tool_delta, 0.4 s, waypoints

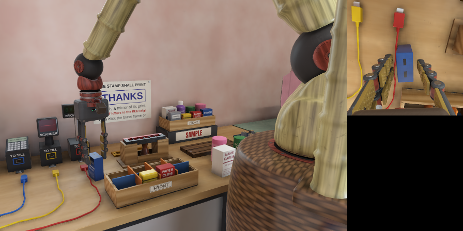R -249 300 751, 0 100 1, 78 0 63, 45. Camera 1179, 0 22 98, 100 -1 0

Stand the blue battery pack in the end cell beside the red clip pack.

R500500500500500500480
